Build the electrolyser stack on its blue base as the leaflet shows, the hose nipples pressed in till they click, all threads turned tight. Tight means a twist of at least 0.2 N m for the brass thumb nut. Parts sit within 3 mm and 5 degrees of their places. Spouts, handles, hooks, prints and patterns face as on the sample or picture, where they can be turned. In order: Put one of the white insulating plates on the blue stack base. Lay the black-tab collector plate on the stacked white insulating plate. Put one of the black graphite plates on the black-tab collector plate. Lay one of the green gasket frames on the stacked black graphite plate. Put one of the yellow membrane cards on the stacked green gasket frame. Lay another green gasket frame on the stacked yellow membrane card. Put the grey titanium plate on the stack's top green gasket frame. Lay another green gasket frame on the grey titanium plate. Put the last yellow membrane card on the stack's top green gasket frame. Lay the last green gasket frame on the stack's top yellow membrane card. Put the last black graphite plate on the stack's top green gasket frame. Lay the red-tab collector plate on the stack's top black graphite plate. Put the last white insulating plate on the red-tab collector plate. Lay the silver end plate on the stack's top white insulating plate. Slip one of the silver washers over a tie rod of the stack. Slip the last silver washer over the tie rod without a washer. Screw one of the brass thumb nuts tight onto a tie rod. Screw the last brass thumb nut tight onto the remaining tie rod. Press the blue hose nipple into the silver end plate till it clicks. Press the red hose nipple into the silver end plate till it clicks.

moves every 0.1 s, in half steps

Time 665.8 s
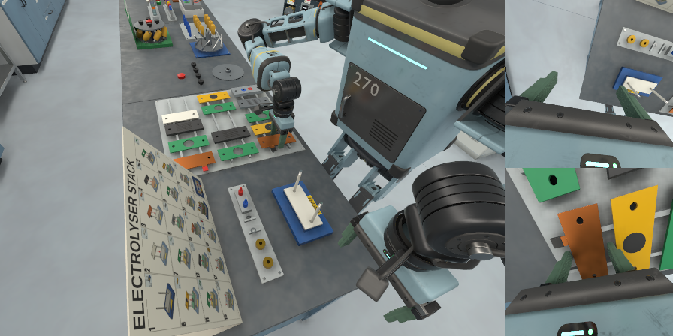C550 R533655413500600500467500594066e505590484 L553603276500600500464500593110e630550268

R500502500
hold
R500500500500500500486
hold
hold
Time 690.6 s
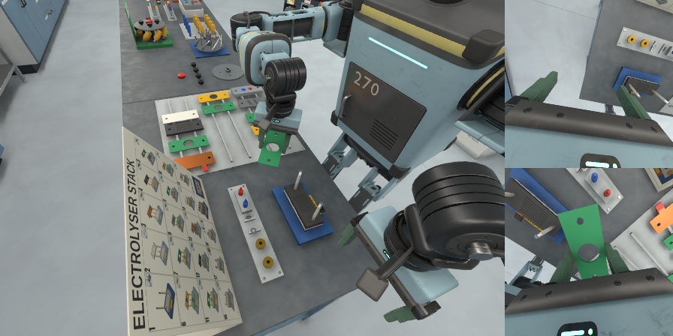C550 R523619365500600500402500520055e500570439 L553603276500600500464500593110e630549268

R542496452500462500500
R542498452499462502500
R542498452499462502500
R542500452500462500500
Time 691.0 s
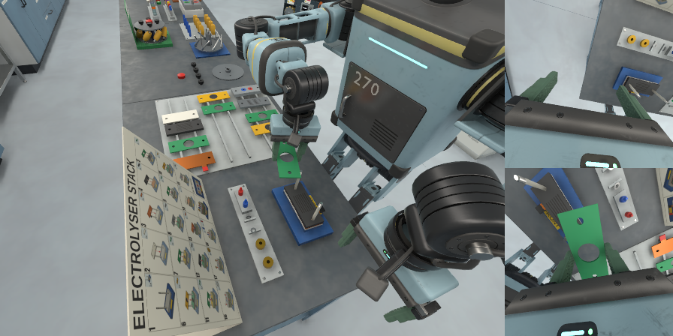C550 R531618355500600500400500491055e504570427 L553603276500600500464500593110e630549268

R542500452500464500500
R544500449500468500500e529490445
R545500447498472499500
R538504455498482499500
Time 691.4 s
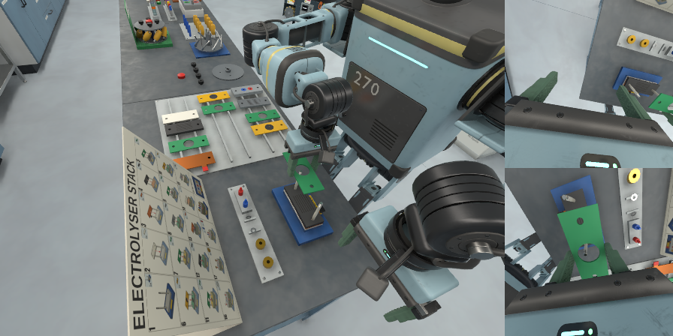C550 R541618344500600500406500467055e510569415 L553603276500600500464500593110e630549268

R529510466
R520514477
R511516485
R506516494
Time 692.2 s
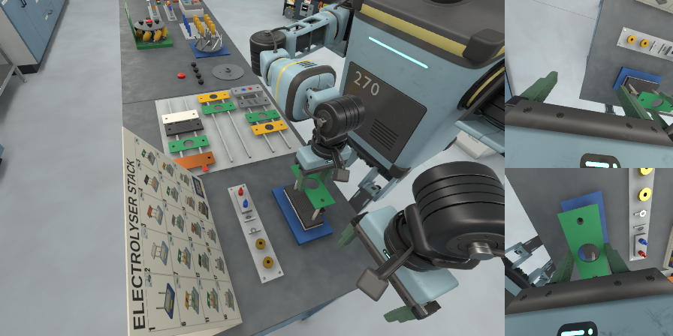C550 R546623338500600499407500464055e514571409 L553603276500600500464500593110e630549268

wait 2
R500502500
R500506500502498501500
R500510500
R500512500
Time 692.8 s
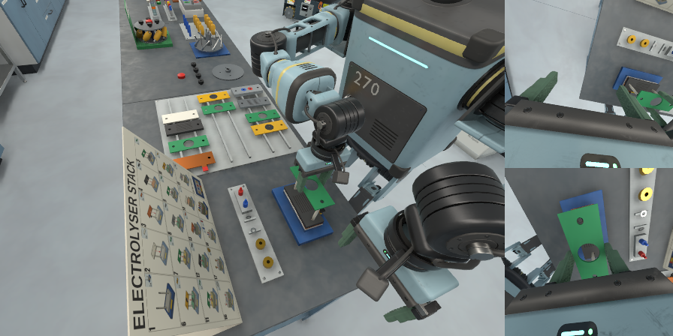C550 R546624338500600500407500464055e515572409 L553603276500600500464500593110e630549268

R500508500
R500504500
hold
hold
hold
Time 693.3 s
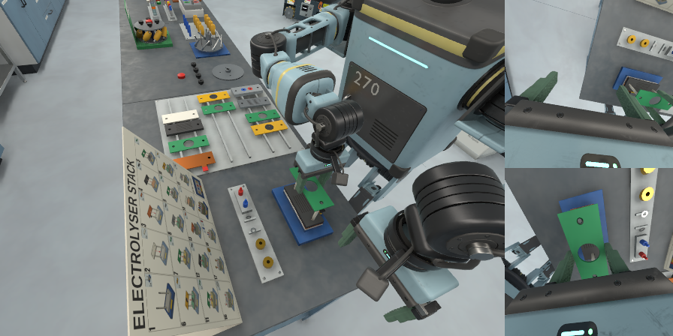C550 R546625338500600500407500464055e515572409 L553603276500600500464500593110e630549268

R501520498
R501544498
R502562501
R500568500
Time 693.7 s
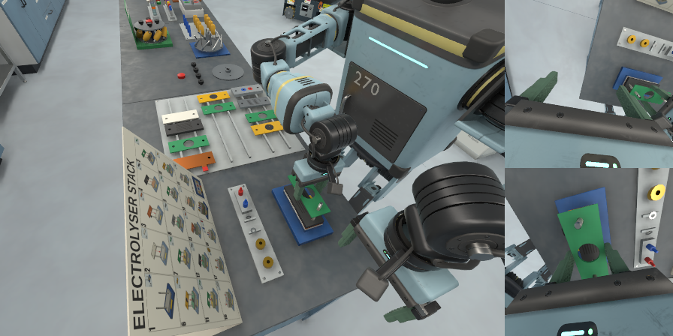C550 R546635338500600500407500464055e515577409 L553603276500600500464500593110e630549268

R500562500e503526502
R500546500
R498526499
R500512500499500502510
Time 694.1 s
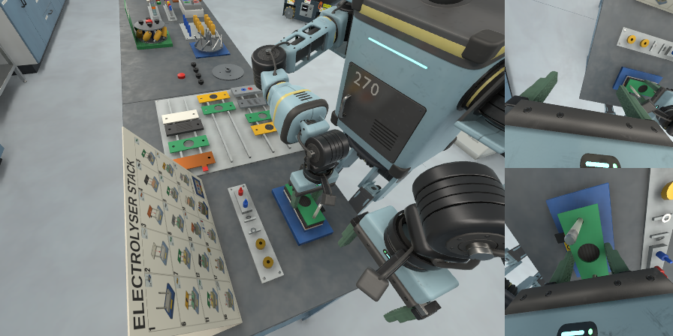C550 R546644338500600500407500464058e516582409 L553603276500600500464500593110e630549268

hold
hold
hold
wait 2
R500482500
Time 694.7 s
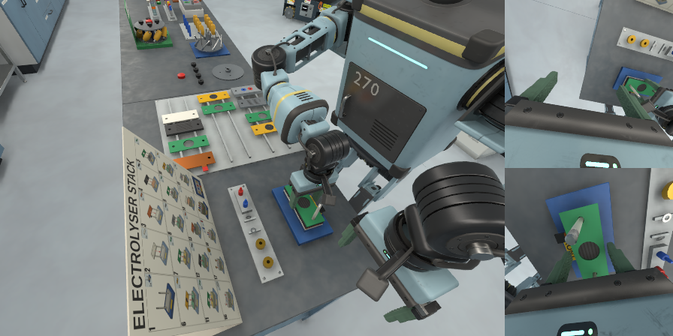C550 R546644338499600500407499464065e516582409 L553603276500600500464500593110e630549268

R500460500
R500432500
R500412504
R497410526501502498500
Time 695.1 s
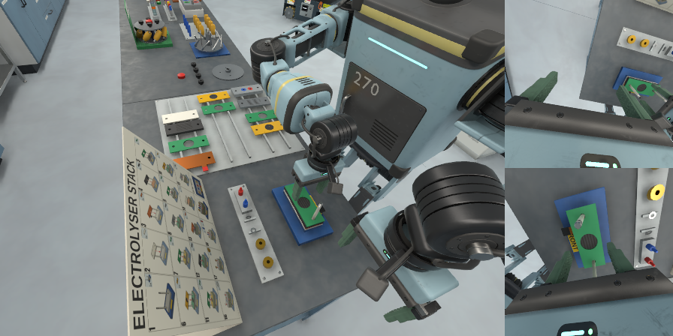C550 R546631338499600500407499464065e515575409 L553603276500600500464500593110e630549268

R490422552501506498500e465460540
R485454574500516500500e459476559
R484484583500528500500e460494569
R486504580501536498500
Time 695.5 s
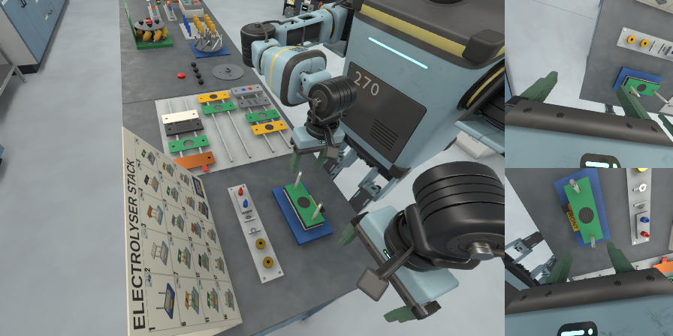C550 R543620353499600500403499475065e507570420 L553603276500600500464500593110e630549268

R486510573501538498500
R488512569500540500500
R488514569500540500500
R488518569501538498500
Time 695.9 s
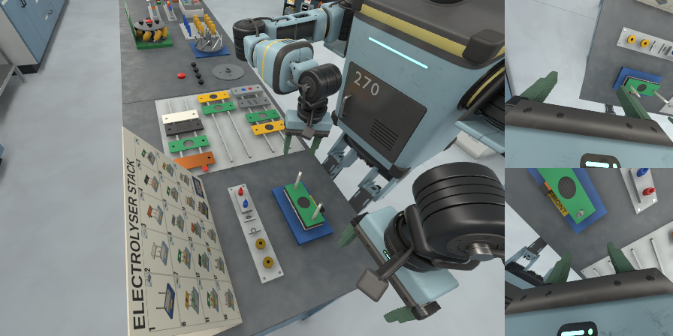C550 R540622368500600499400500504065e501573434 L553603276500600500464500593110e630549268

R486520568501538498500
R487522566502538501500
R487524566502540501500
R488526565501540498500
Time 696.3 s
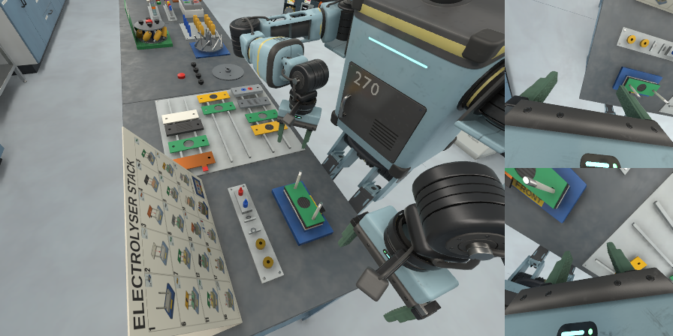C550 R538627382499600500405499532065e499577449 L553603276500600500464500593110e630549268

R488526565501538498500e496510571
R488526565500538500500
R485526565500538500500
R485526565500538500500
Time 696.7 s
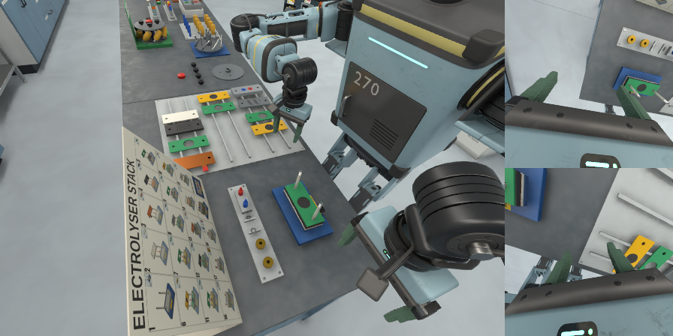C550 R535633396500600500418500558065e499579465 L553603276500600500464500593110e630549268

R485526565500538500500
R486526564500538500500
R485526565500538500500
R485526565500540500500
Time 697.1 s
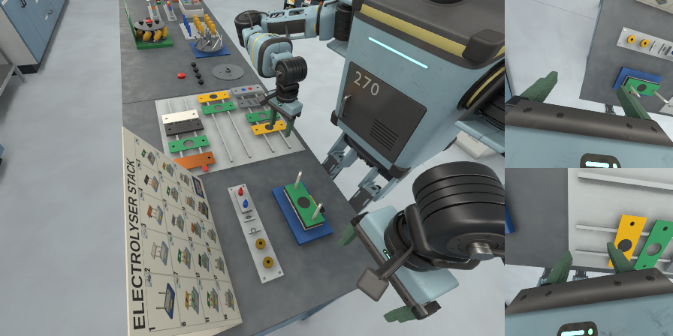C550 R532638410500600499438500579065e502582482 L553603276500600500464500593110e630549268

R484526567500538500500
R485528570501536498500
R488528572501530498500
R492522562502518501500
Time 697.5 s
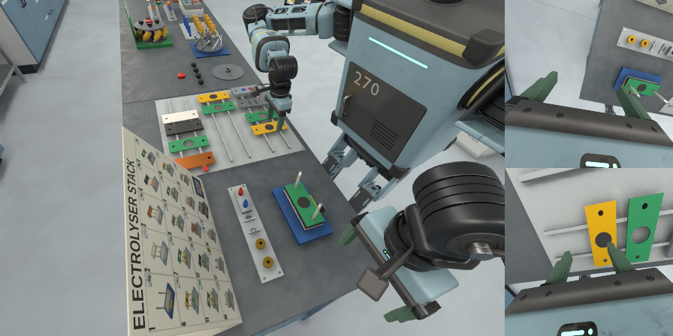C550 R529644425500600500461500592065e509581500 L553603276500600500464500593110e630549268

R497516545502508501500
R499508522
R500504507500500500500
R500500500
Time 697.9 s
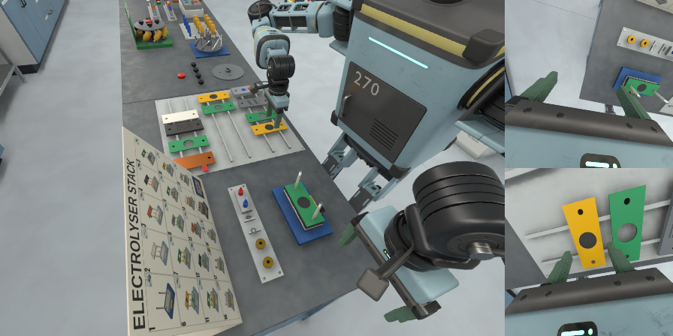C550 R528646431500600500464500593065e513580506 L553603276500600500464500593110e630549268

hold
hold
R494510499e497496498
R489522498
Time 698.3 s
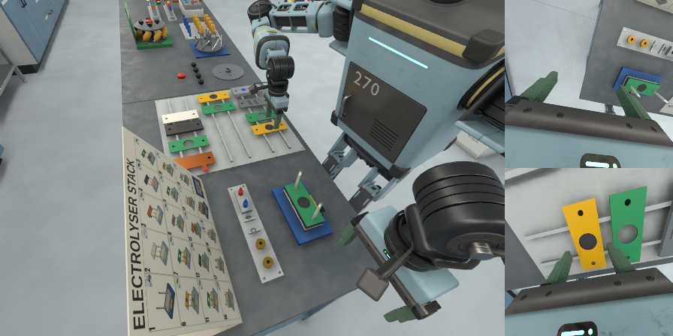C550 R528647431500600500464500593065e513580506 L553603276500600500464500593110e630549268

R490532497
R492536498
R496530500
R498520499
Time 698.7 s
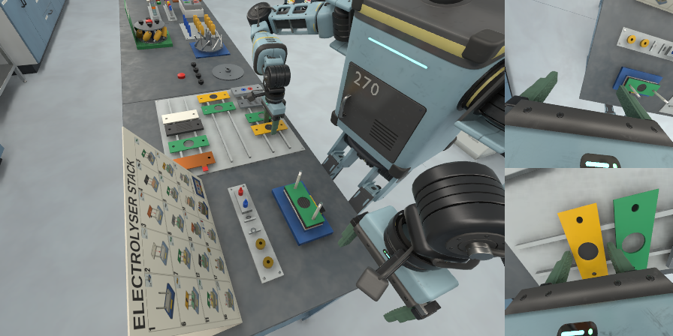C550 R526654431500600500464500593065e513582505 L553603276500600500464500593110e630549268

R500510500
hold
hold
R500500500500500500487
hold
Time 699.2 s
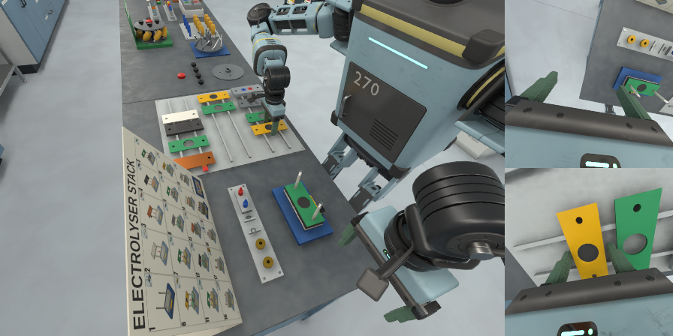C550 R526655431500600500464500593061e513583505 L553603276500600500464500593110e630549268

hold
hold
R500498500
R498486499
R499470497
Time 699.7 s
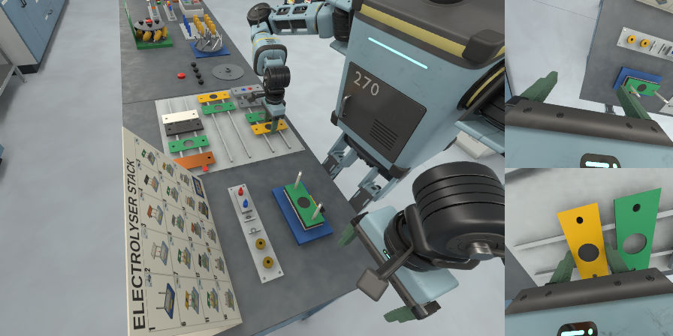C550 R526654431500600500464500593055e513582505 L553603276500600500464500593110e630549268

R501448491500496500500
R502430480500490500500
R508432458500480500500
R514444441500468500500e460490433
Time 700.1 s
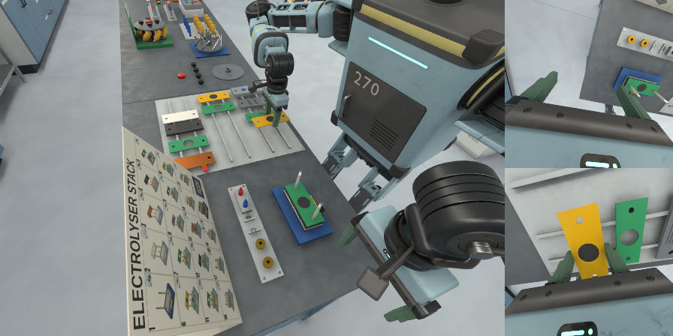C550 R527641426500600500457500590055e510579501 L553603276500600500464500593110e630549268

R514456432500462500500e458492420
R514462432500462500500e464494419
R516466433500462500500e469494417
R518466434500462500500e474490418
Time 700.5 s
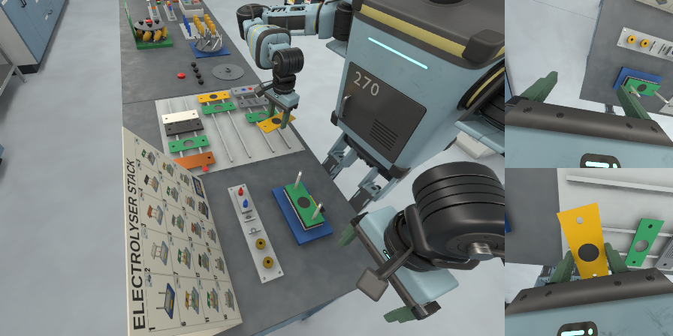C550 R530632412500600500434500575055e502578483 L553603276500600500464500593110e630549268

R515466435500462500500
R516466433500462500500
R516468433500460500500
R514470432500460500500
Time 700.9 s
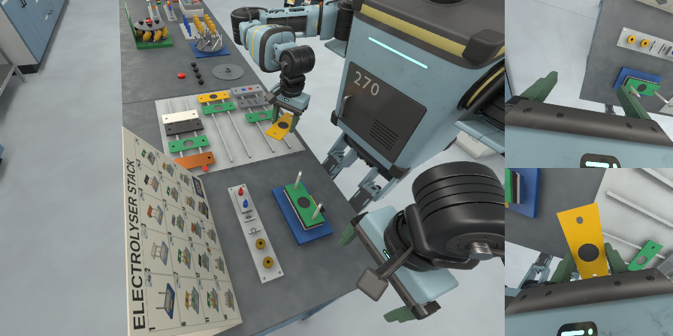C550 R533625397500600500415500552055e498575466 L553603276500600500464500593110e630549268

R515474430500462500500
R515476430498462499500
R516480428498462499500
R514484427500462500500
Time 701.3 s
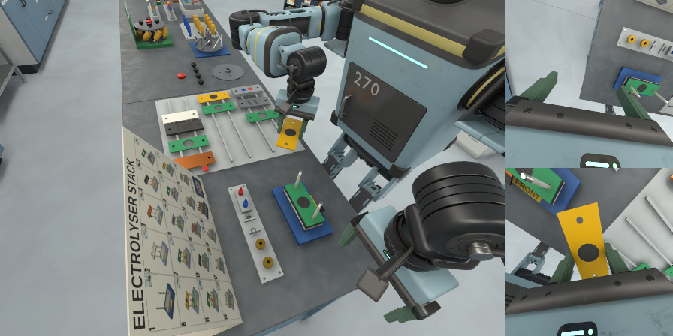C550 R536620382500600500403500526055e498573449 L553603276500600500464500593110e630549268

R515490426499462502500
R515492426499462502500
R515496426500462500500e518486429
R515498426500462500500
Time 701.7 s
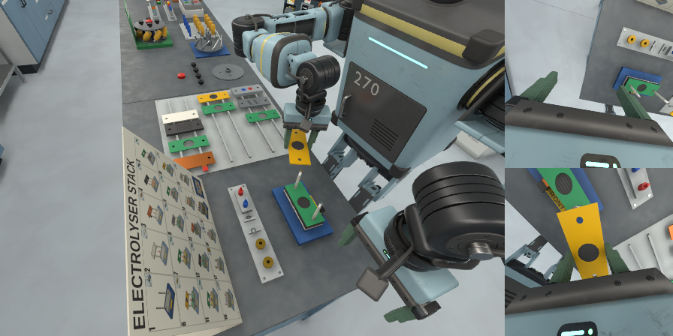C550 R540618366500600500400500498055e501570433 L553603276500600500464500593110e630549268

R517498427498462499500
R517498427497462501500
R515500426499466502500
R515502426500474500500
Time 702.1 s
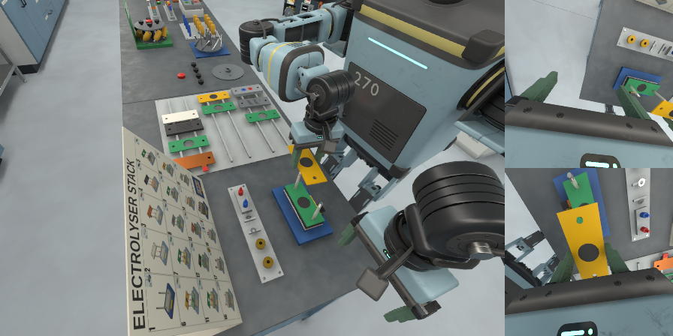C550 R543618350500600500404500471055e508569419 L553603276500600500464500593110e630549268

R512504435500486500500
R510506450
R506512469497498501500
R503518483
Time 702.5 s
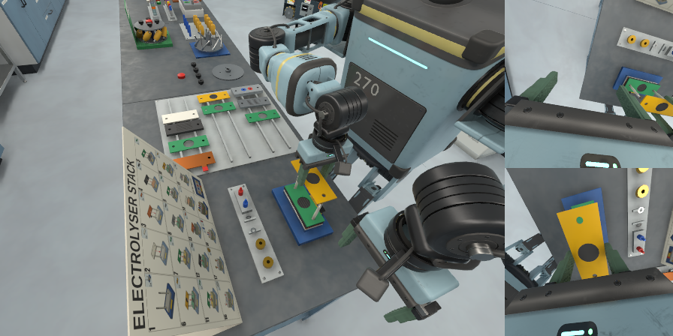C550 R546620339500600500407500464055e514570410 L553603276500600500464500593110e630549268

R500518493
R499514497
hold
hold
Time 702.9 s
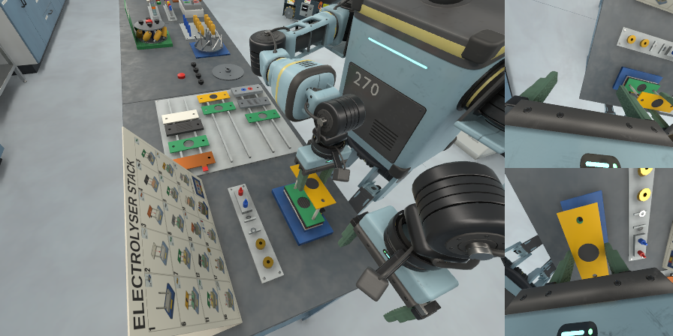C550 R546623338500600499407500464055e514571409 L553603276500600500464500593110e630549268

hold
R500500500
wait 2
R500502500
R500506500
R500510500502502501500
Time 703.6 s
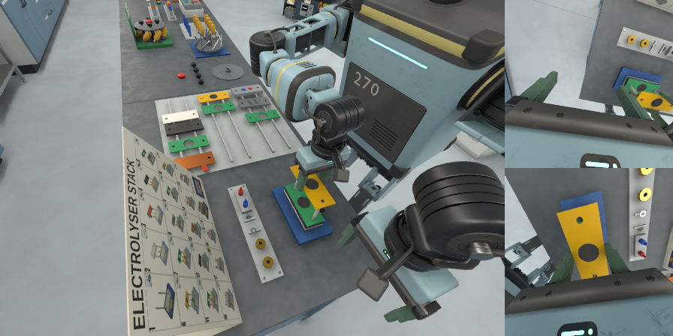C550 R546624338500600499407500464055e514572409 L553603276500600500464500593110e630549268

R500512500
R500510500500500500500
hold
hold
hold
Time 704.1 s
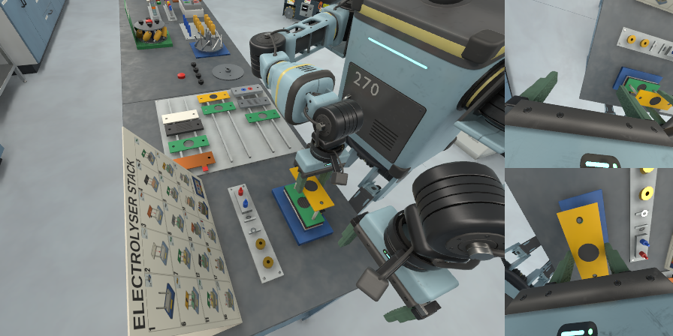C550 R546625338500600500407500464055e514573409 L553603276500600500464500593110e630549268

R500520500
R500542500
R500560500e504524500
R500564500
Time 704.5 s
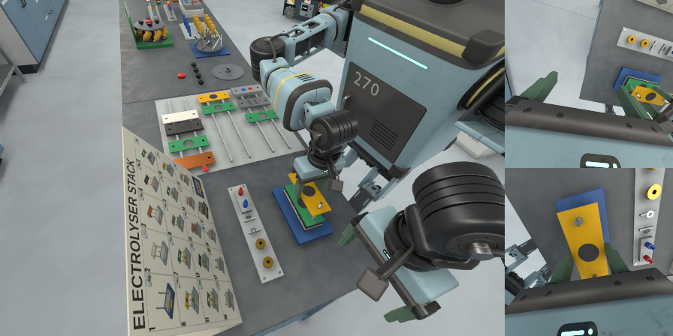C550 R546633338500600500407500464055e515576409 L553603276500600500464500593110e630549268

R500556500
R500544500
R500526500
R500512500500500500510
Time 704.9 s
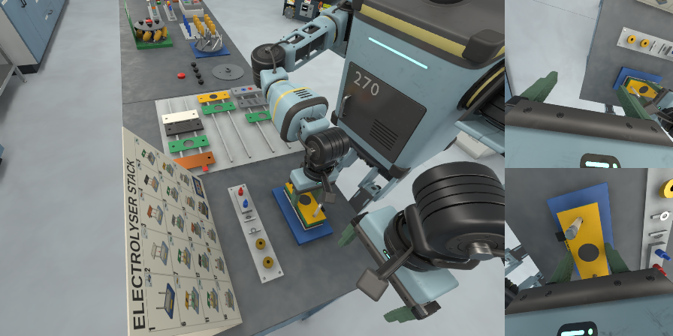C550 R546643338500600500407500464055e516581409 L553603276500600500464500593110e630549268

hold
hold
hold
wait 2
R500484500
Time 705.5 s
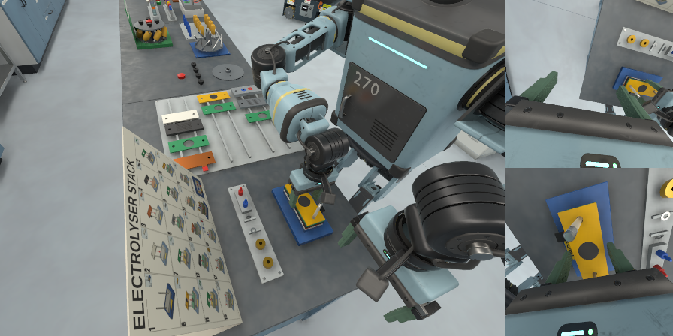C550 R546643338500600500407500464065e516581409 L553603276500600500464500593110e630549268

R500464500
R500438500
R500418504
R496412523
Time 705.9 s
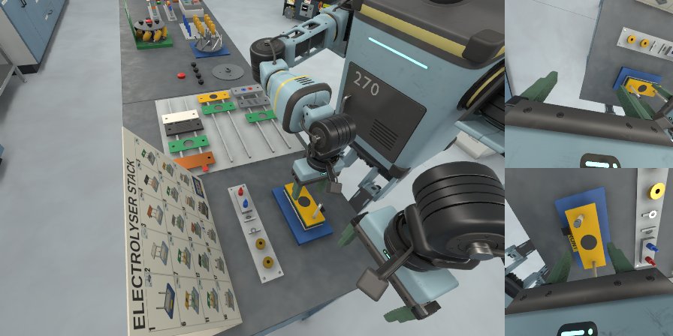C550 R546631339500600500407500464065e514575409 L553603276500600500464500593110e630549268

R491424548500502500500e467458536
R485456574500512500500e459474559
R480484590501524498500
R480502590501532498500
